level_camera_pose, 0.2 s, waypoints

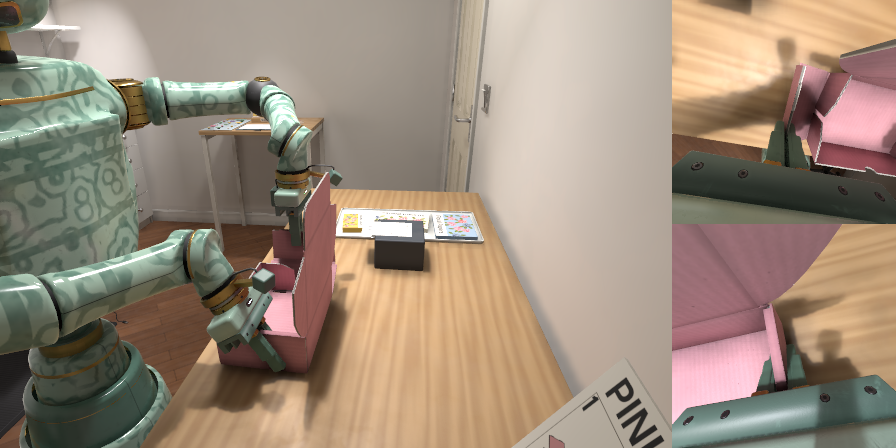R -103 453 510, 52 85 -9, -17 1 -98, 9. L -93 379 789, 0 100 -2, -18 -2 -98, 2. Base. Camera 474, -1 40 92, 100 3 0
R474613377552585491483501402009 L477595447500600498482498402002 B500500500

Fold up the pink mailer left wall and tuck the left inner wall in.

R474615377554584491482500402006 L475588439502600504482504402000
